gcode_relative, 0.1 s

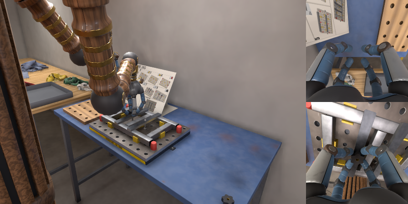R 520 101 960, 0 0 -100, -51 -86 0, 36, tips 0 -27 178, 28 0 179, 0 28 179, -27 0 179. L 681 512 1057, 0 0 -100, -71 -71 0, 42, tips 0 31 179, 31 0 179, 0 -30 179, -31 0 179. Base. Camera -163 -663 1454, 69 61 -39, 67 -74 1

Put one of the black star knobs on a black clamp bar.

T1 G91 G1 X0.6 Y-0.3 Z0.3 A0.0 B0.1 C7.1 S39.7
T1 M100 (thumb) 0.0 -1.7 0.0
T1 M100 (index) 1.5 -0.3 0.1
T1 M100 (middle) 0.4 1.8 0.2
T1 M100 (ring) -1.1 0.0 0.1
T2 G91 G1 X0.0 Y0.0 Z0.0 A0.0 B0.0 C0.0 S42.1
